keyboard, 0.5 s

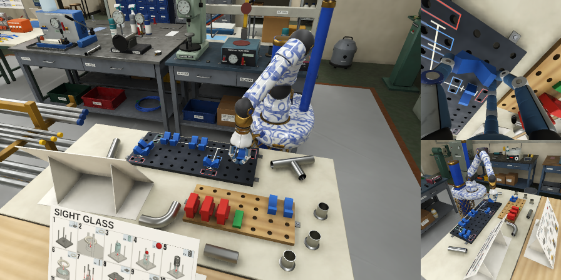R 117 732 832, -2 100 -1, -26 -2 -97, 51, tips 0 -76 148, 9 8 149, -9 8 149. Base. Camera 818, -1 60 80, 100 1 0

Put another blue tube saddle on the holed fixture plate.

> a21 f18 w97 x15
